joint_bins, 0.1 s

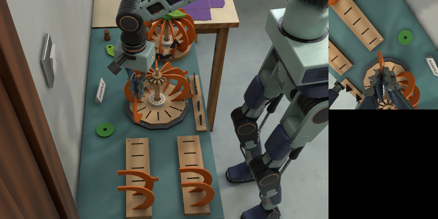R joints -41 49 -45 93 39 56 104, 555 86 976, -2 -3 -100, 85 -52 0, 3. Torso joints 440. Base. Camera 641 892 1848, -13 -63 -76, -98 19 1

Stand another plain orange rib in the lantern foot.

130 130 123 130 133 130 148 0 128 128 128 128
